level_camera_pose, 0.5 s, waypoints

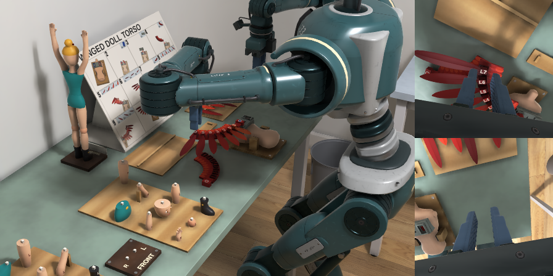R 160 770 1712, 0 100 0, 48 0 88, 22. L -26 798 1447, -1 100 1, 28 0 96, 22. Base. Camera 909, 0 50 86, 100 -1 0
R540693678500600500548500588022 L494700612499600501528500596022 B500500500

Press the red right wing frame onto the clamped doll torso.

R540692678500600499548501587022 L494694612499600500528500596022
